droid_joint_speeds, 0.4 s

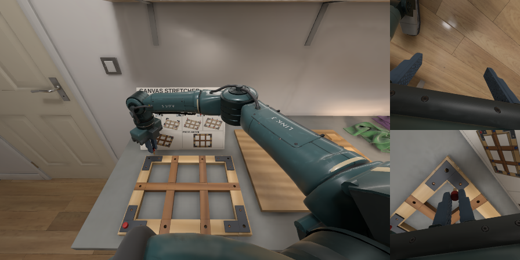R joints 89 5 -98 62 -87 83 17, 536 3 927, -1 0 -100, 64 -77 0, 14. L joints -15 31 -55 40 -146 8 -154, 21 369 402, 1 -1 -100, -1 100 -1, 110. Torso joints 403. Base. Head -20 39. Camera 110 -29 1342, 73 -27 -63, -34 -94 0

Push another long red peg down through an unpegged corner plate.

[-0.15, -0.33, -0.04, -0.55, -0.03, -0.08, -0.20, 1.00, 0.01, 0.00, -0.01, -0.01, 0.01, 0.00, 0.00, 0.00, 0.000, 0.000, 0.000, 0.000, 0.00, 0.00]
